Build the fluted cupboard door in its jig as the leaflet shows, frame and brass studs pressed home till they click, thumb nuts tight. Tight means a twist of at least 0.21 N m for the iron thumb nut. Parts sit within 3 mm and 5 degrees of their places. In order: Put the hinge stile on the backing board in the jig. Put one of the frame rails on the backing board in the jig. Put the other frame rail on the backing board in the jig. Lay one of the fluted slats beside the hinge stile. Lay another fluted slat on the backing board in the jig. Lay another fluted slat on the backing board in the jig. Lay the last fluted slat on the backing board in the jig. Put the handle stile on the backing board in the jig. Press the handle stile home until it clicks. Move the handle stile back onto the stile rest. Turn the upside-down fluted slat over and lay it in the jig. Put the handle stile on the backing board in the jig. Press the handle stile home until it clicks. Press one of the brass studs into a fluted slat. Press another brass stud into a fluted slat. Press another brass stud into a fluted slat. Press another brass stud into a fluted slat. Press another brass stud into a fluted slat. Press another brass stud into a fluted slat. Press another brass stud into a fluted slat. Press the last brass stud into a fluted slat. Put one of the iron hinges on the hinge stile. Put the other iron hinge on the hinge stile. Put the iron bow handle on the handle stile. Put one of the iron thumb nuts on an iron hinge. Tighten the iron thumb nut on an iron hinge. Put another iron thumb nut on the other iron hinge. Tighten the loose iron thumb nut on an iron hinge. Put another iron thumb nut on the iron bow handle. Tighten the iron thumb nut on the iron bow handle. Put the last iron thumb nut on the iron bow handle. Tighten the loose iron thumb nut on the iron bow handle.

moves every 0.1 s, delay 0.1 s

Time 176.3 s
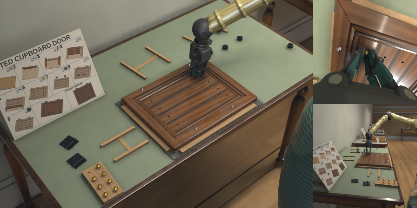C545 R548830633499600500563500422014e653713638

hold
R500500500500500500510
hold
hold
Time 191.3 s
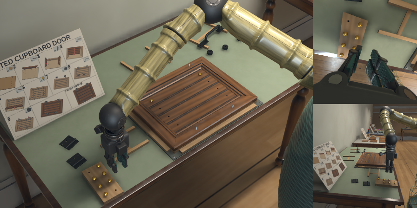C545 R467818493500600500581500559028e544709570

R485503454e481508464
R488506461e484509469
R492508474
R496509486
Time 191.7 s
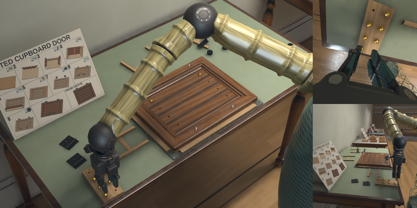C545 R462821477500600500581500558028e536713557

R499509495
R500507499
R500505500
hold
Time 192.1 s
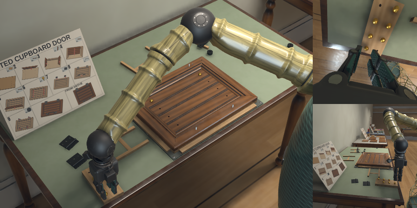C545 R461824475500600499581501558028e535715555

R500501501500501500500
hold
hold
hold
hold
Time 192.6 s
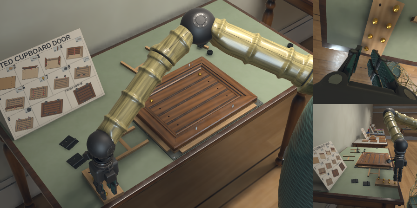C545 R461824476500600499582501557028e535715555

R501509500
R501518500
R500519500e496514499
R500512500
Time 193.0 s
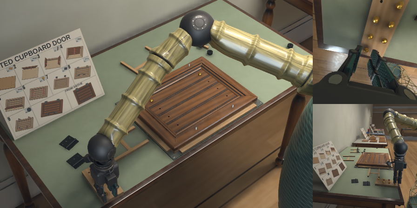C545 R461830476500600500582500557028e534718555

R501506500
hold
R500500499
R500500499500499500479
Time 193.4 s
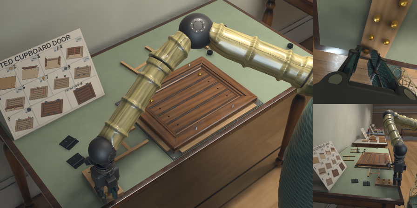C545 R461832476500600499582501557028e534719555

hold
R500499500500500500500
hold
R500499500
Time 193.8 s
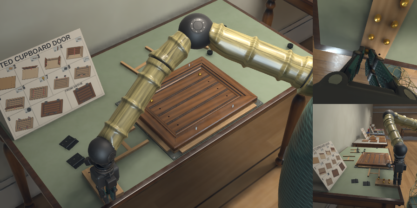C545 R461831476500600499582500558014e534719555

R500496500
R500490500
R500481500
R502474502
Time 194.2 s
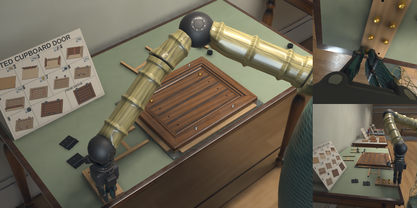C545 R461827476500600499582501558014e535716555

R510470514e512481518
R519471529e519479532
R526480539e524480539
R528490543e525484540
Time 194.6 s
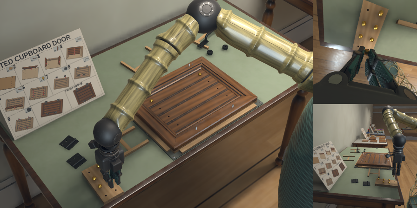C545 R469816486499600499582501558014e543707567

R530497545500499499500e526488541
R530500545e527491540
R531501546e529493539
R531500546e531493538
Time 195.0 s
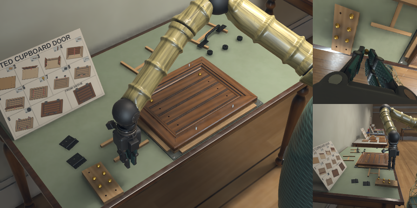C545 R482815506499600499581501559014e555702585

R530500545501499499500e532494537
R530499545e533495536
R530500545e535496535
R530500546e538498535
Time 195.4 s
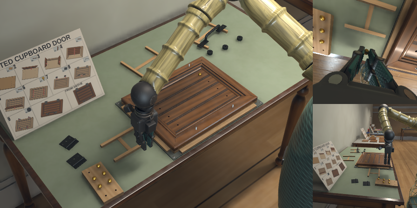C545 R495815525499600499580501559014e570700601

R530500546500499499500e540499534
R530500545e541500533
R530500545e542501531
R530500545e544503530
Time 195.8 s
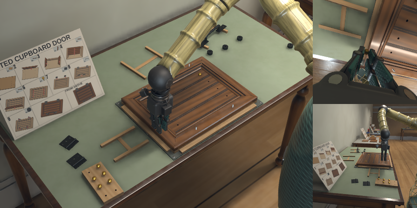C545 R509815545499600499580501560014e589700615

R530500544e545503528
R530500545501499500500e547504526
R530500545e548506524
R530500545e550508523
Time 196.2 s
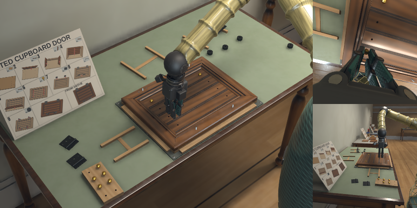C545 R522815565499600499579501561014e610703627

R530499545e551510521
R530500545500499499500e551511518
R530500545e552513516
R529500545e552515514
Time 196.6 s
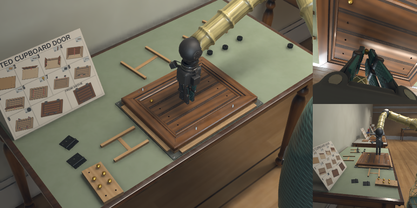C545 R536815585499600499579502562014e634708635

R530500545e552518512
R530499545e553520510
R530500545501499499500e550521507
R529501545e548524505
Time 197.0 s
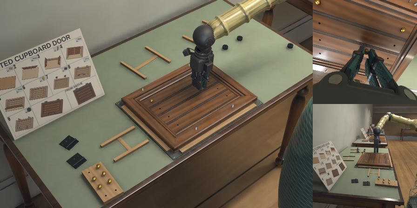C545 R549815604499600498578502562014e658717640

R526503542
R524506537
R517509525
R509510515
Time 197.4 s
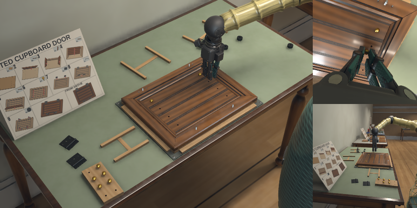C545 R560818620499600498578502562014e674727640

R503508507
R501506502501499500500
R500504500
R500503499
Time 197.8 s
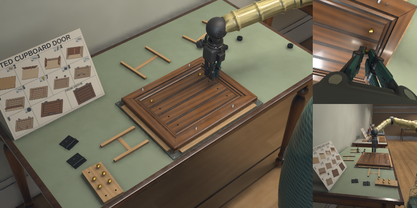C545 R561821622500600500578501563014e674728640

R500502499
hold
hold
hold
R499501499
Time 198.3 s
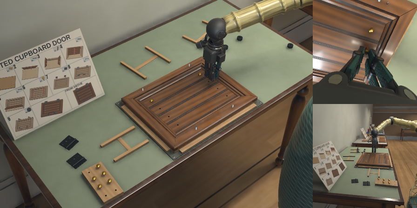C545 R561822622500600500578501563014e674728640

R500503499
R500505499
R500505499
R500505499
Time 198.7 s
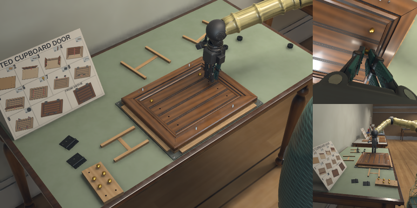C545 R561824621500600500578501563014e673728640

R500505500
R500505500
R500505499
R500505499
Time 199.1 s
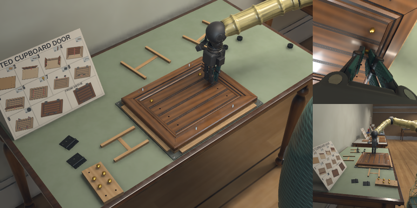C545 R561826621500600500578501563014e673728641

R500504500
R500504500
R500505499
R500505499
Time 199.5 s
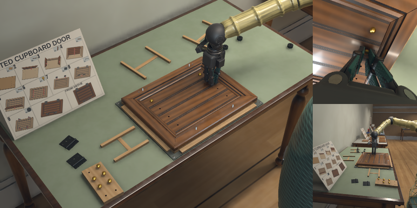C545 R561828621499600499578501563014e672728641

R500505500e500505501
R500505500e500505501
R500505500e497500500
R500506500e497499500
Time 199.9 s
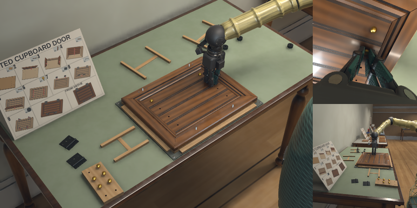C545 R561830621499600500578501563014e672729641

R500507500
R500509501
R499500501
hold
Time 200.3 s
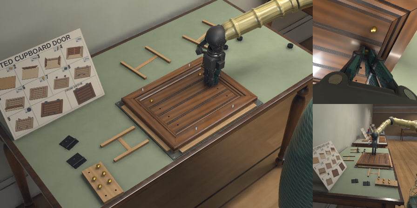C545 R561830621499600500578501563014e672729641

hold
hold
hold
hold
R500500500
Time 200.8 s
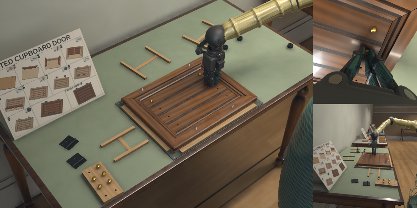C545 R561830621500600499578501563014e671729641

hold
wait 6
R500500500500500500510
hold
hold
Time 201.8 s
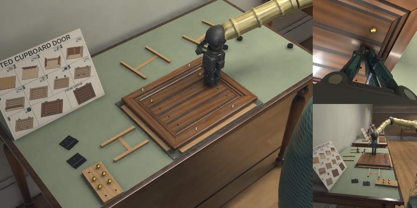C545 R561830621500600499578501563018e672729641

hold
R500498499
R499488499
R496477496500501500504
